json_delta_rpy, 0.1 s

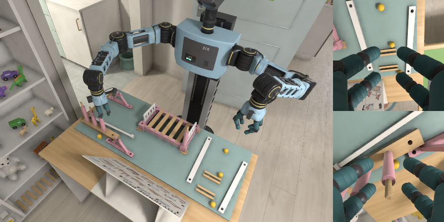R 591 -289 177, 0 0 -100, 49 87 0, 34, tips 19 -25 131, 19 25 131, -19 25 131, -19 -25 131. L 423 356 319, 0 0 -100, 15 99 0, 19, tips 19 17 131, 19 -17 131, -19 -18 131, -19 18 131. Base. Camera 1044 308 961, -60 -31 -74, -50 86 5

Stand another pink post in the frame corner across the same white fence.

{"right": {"position": {"x": 0.4, "y": -0.2, "z": -8.5}}}
